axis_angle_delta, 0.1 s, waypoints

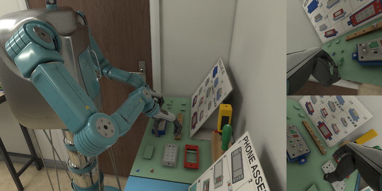R 423 -97 71, 0 0 -100, 100 8 0, 64, tips 15 7 124, 21 86 125, 4 86 125. L 406 211 17, 2 1 -100, -92 -40 -2, 3, tips 18 -34 106, 18 -58 108, 6 -44 69. Base. Camera 328 -820 624, 1 89 -45, 100 -4 -6

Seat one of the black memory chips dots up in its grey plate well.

right position: 0.0 0.0 0.0; rotation: -0.46 -0.14 -0.88 0.5; thumb: 0.0 -0.1 0.0; index: 0.0 0.0 0.0; middle: 0.0 -0.1 0.0
left position: 0.0 0.0 0.8; rotation: 0.59 0.64 -0.48 0.1; gripper: 0.0; thumb: 0.0 -0.2 -0.1; index: 0.0 0.3 -0.2; middle: 0.0 0.0 -0.3
base: 0.0 0.0 0.0
